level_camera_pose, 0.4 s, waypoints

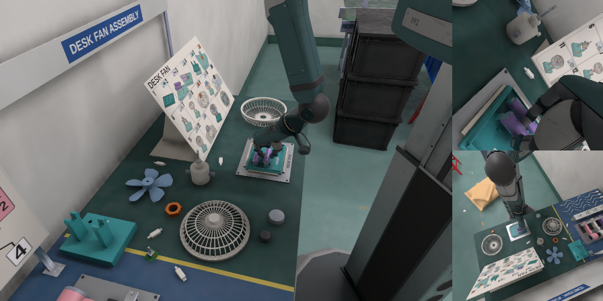R 105 566 672, 10 96 27, -96 2 27, 5, tips 15 33 124, 16 60 125, 6 45 63. Base. Camera 608, -2 63 78, 100 4 0
R526642418510596527404502527005t500500500i500500500m500500500 B500500500

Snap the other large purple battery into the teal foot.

R527642419510596527404502529000t502510497i501491497
